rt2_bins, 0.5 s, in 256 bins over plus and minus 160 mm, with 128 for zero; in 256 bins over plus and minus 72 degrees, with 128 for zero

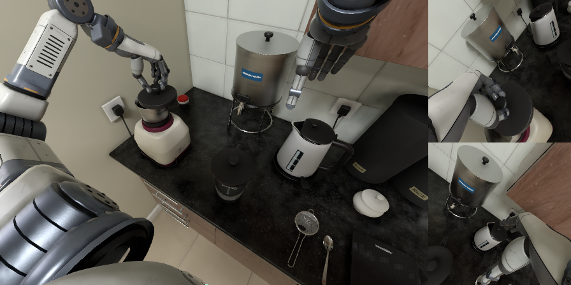R 439 56 1313, 0 0 -100, 100 0 0, 96, tips 15 -12 123, 21 106 124, 4 106 125, -13 107 122, -28 104 102. L 393 421 1217, 0 0 -100, -92 39 0, 22, tips 15 -28 124, 22 -64 126, 4 -66 125, -12 -58 122, -27 -61 109. Head 32 50. Camera 105 41 1494, 54 34 -77, 53 -85 0

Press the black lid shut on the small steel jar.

0 128 128 128 128 128 128 0 128 128 128 128 128 128 128 128 128 128 128 128 128 128 128 141 180 118 128 129 128 235 128 128 128 128 128 128 128 128 128 128 128 128 128 128 128 128 128
